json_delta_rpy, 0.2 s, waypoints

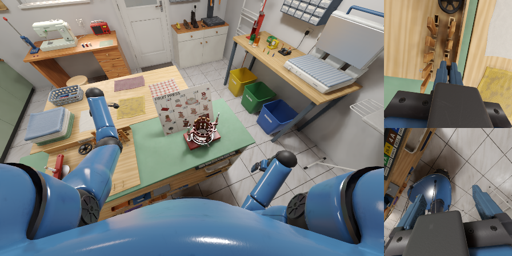R 300 -399 950, 0 0 -100, -34 -94 0, 94. L 572 571 1046, -12 32 -94, 93 36 0, 9. Base. Camera 101 1 1704, 56 1 -83, 1 -100 0

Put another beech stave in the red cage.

{"right": {"position": {"x": 0.1, "y": -0.2, "z": -0.2}}, "left": {"position": {"x": 7.5, "y": -36.9, "z": 14.3}, "rotation": {"roll": -0.1, "pitch": 0.8, "yaw": -4.9}, "grip": 0.00}, "base": {"forward": -0.2, "left": 0.0, "turn_left": 0.0}}
